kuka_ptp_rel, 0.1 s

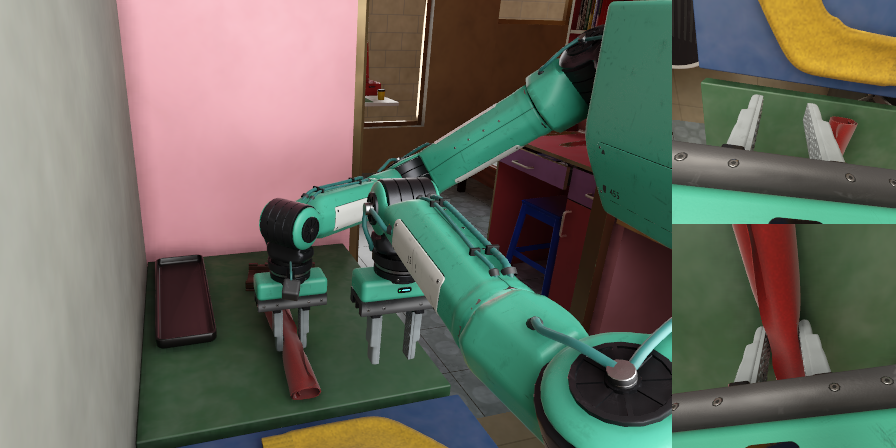R joints 45 28 -57 89 51 -95 129, 600 -164 779, 0 1 -100, 99 14 0, 28. L joints 65 20 -84 107 66 -94 3, 472 -2 862, 1 -1 -100, 99 13 1, 41. Torso joints 655. Base. Camera 643 596 1287, -14 -92 -37, -99 14 2

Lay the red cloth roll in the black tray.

R: PTP_REL {A1 0.06, A2 -0.07, A3 0.03, A4 -0.05, A5 0.01, A6 -0.08, A7 -0.01}
